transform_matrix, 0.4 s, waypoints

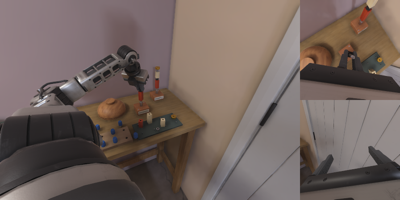R 338 -377 381, 92 35 -18, 39 -81 43, 110. L 389 587 147, 38 24 -89, 53 -85 0, 14. Base. Head 55 33. Camera 91 73 465, 48 69 -55, 82 -57 0
right matrix: 0.000 0.393 0.920 0.338 0.466 -0.814 0.347 -0.377 0.885 0.429 -0.183 0.381; gripper: 0.110
left matrix: 0.756 0.531 0.384 0.389 0.472 -0.847 0.243 0.587 0.454 -0.002 -0.891 0.147; gripper: 0.014
base: 0.000 0.000 0.000
head: 0.962 0.583

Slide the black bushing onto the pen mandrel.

right matrix: 0.000 0.393 0.920 0.339 0.466 -0.814 0.347 -0.377 0.885 0.429 -0.183 0.380
left matrix: 0.756 0.531 0.382 0.389 0.473 -0.847 0.241 0.587 0.452 -0.002 -0.892 0.146; gripper: 0.035
